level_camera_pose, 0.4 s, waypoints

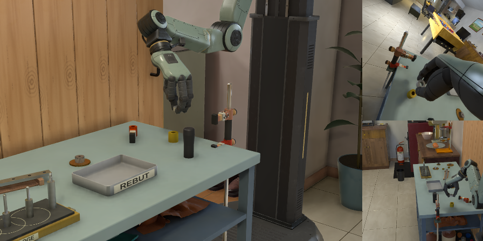R -6 372 1450, 1 100 1, 50 0 -87, 18, tips 20 35 149, 31 72 150, 9 73 150, -14 51 68. Camera 482, 0 28 96, 100 -1 0
R499593613501600501550500413018t500500500i500500500m500500500r500500500

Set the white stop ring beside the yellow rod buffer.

R495608612500600500563499422004t502516496i499493498m499491496
